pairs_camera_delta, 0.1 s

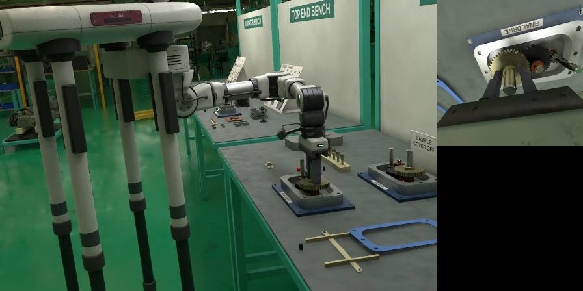R 271 91 1293, 9 97 23, -15 -22 96, 37. Base. Camera 1309, -9 -97 -23

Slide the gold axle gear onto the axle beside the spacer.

position x=-1 y=-13 z=-3 rotation rx=-0.1 ry=+0.0 rz=+0.1 grip=+7 | base forward=+0 left=+0 turn_left=+0.0
